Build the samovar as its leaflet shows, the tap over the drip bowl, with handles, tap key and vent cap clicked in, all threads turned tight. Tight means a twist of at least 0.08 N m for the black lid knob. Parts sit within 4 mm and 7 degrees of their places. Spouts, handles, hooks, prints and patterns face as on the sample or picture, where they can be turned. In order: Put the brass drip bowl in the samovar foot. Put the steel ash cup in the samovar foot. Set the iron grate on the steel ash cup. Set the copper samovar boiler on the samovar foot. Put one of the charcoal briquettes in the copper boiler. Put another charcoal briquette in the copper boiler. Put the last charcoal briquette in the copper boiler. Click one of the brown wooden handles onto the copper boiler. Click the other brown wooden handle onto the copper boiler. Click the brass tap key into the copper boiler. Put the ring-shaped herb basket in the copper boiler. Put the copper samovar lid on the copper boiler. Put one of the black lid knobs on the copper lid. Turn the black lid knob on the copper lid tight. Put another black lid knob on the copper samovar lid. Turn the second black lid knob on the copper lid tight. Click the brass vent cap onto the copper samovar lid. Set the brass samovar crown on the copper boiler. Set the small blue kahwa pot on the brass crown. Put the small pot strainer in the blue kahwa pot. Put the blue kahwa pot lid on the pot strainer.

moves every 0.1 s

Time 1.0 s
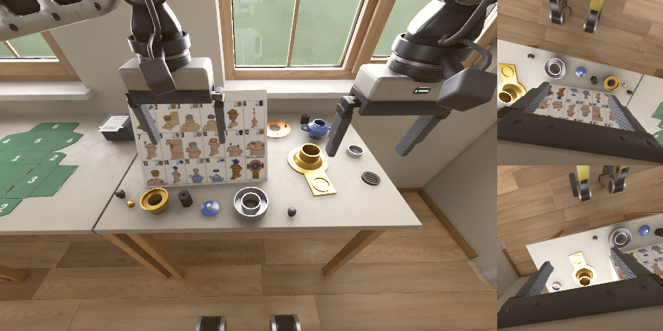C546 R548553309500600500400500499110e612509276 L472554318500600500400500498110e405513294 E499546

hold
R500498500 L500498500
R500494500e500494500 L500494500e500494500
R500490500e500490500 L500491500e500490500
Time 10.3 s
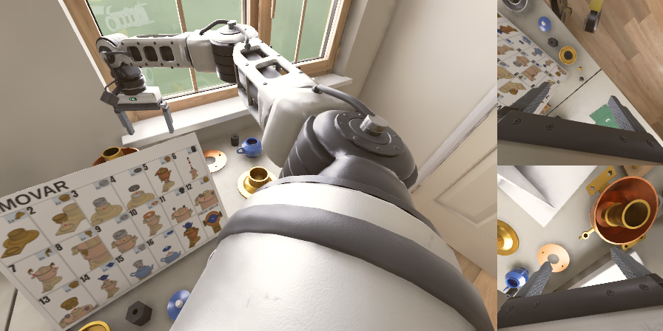C543 R424580373500600500400500493110e493522351 L408555243500600500459500409110e401513173 E434543

B500500506
B500500517
B499500530
R498500499 B499500541
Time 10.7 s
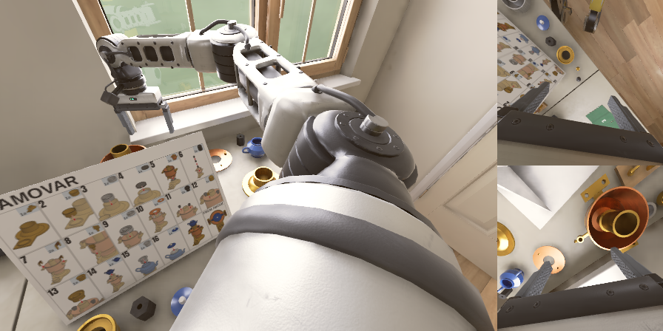C543 R424580372500600500400500493110e493522351 L408555243500600500459500409110e401513173 E434543

L500500499 B500500551
R499500499 B500500560
B500500567
R499500499 L500500499 B499500572
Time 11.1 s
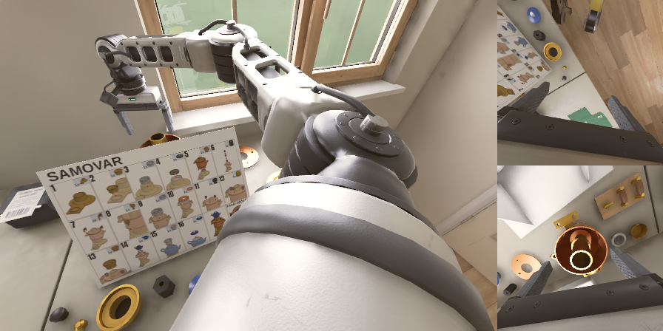C543 R424580372500600500400500493110e493523351 L408555243500600500459500409110e401513172 E434543

B499500576
B500500577
B500500576
L500500500 B499500573
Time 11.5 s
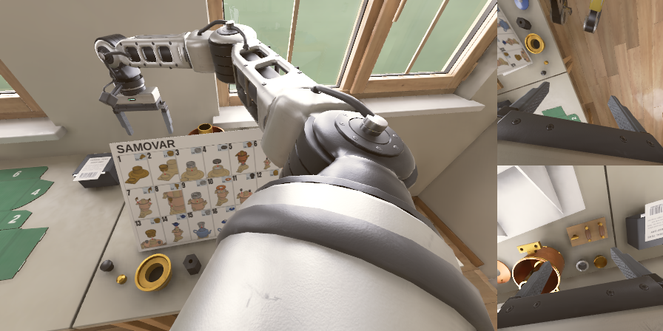C543 R423580372500600500400500493110e492523351 L408555243500600500459500409110e402513172 E434543

B499500569
B500500562
B500500554
R501500501 L500500501 B500500544
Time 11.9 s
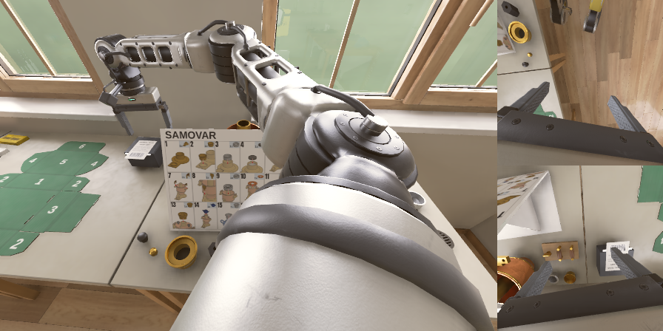C543 R423580372500600500400500493110e490523350 L408555243500600500459500409110e403513170 E434543

B500500533
B500500521
R501501501 L500500501 B500500509
R502500501
